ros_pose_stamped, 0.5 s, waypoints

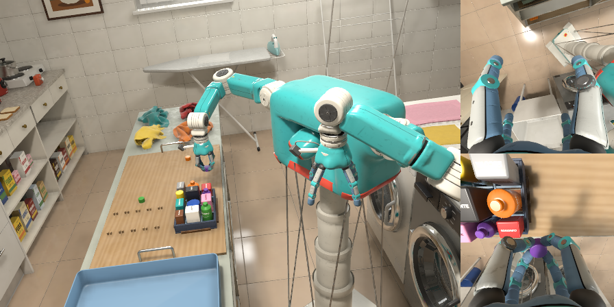R 286 -440 140, 0 1 -100, -97 -23 0, 20, tips 0 -14 122, 16 0 122, 0 19 123, -16 0 122. L 326 321 423, 0 0 -100, 0 -100 0, 126, tips 0 73 123, 73 0 123, 0 -73 123, -73 0 123. Base. Camera 935 913 996, -44 -76 -47, -83 55 -12
right_pose: {position: {x: 0.2865, y: -0.4400, z: 0.1398}, orientation: {x: -0.785, y: 0.620, z: 0.004, w: 0.003}}
right_gripper: {position: 0.0196}
right_thumb: {thumb_x: 0.0000, thumb_y: -0.0140, thumb_z: 0.1221}
right_index: {index_x: 0.0162, index_y: 0.0000, index_z: 0.1222}
right_middle: {middle_x: 0.0000, middle_y: 0.0190, middle_z: 0.1230}
right_ring: {ring_x: -0.0164, ring_y: 0.0000, ring_z: 0.1219}
left_pose: {position: {x: 0.3263, y: 0.3207, z: 0.4225}, orientation: {x: 1.000, y: 0.000, z: 0.000, w: 0.000}}
left_gripper: {position: 0.1261}
left_thumb: {thumb_x: 0.0000, thumb_y: 0.0727, thumb_z: 0.1231}
left_index: {index_x: 0.0728, index_y: 0.0000, index_z: 0.1231}
left_middle: {middle_x: 0.0000, middle_y: -0.0728, middle_z: 0.1231}
left_ring: {ring_x: -0.0728, ring_y: 0.0000, ring_z: 0.1231}
base: {forward: 0.0000, left: 0.0000, turn_left: 0.000}

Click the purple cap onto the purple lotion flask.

right_pose: {position: {x: 0.3429, y: -0.3611, z: 0.1364}, orientation: {x: -0.789, y: 0.614, z: 0.000, w: 0.004}}
right_gripper: {position: 0.0049}
right_thumb: {thumb_x: 0.0000, thumb_y: 0.0121, thumb_z: 0.1040}
right_index: {index_x: -0.0208, index_y: 0.0030, index_z: 0.0912}
right_middle: {middle_x: 0.0000, middle_y: -0.0209, middle_z: 0.0891}
right_ring: {ring_x: 0.0196, ring_y: 0.0030, ring_z: 0.0919}
left_pose: {position: {x: 0.3272, y: 0.3210, z: 0.4224}, orientation: {x: 1.000, y: 0.000, z: -0.001, w: 0.000}}
base: {forward: 0.0002, left: 0.0000, turn_left: 0.000}
